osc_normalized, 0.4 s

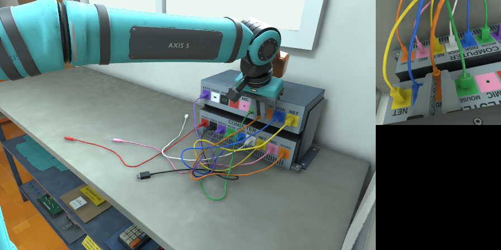R 715 -239 176, 42 0 -91, 0 100 0, 9. Base. Camera 99 -491 465, 68 57 -46, 65 -76 1

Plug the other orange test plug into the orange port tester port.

[0.006, 0.008, -0.003, 0.000, 0.000, 0.000, 1.00, 0.000, 0.000, 0.000]
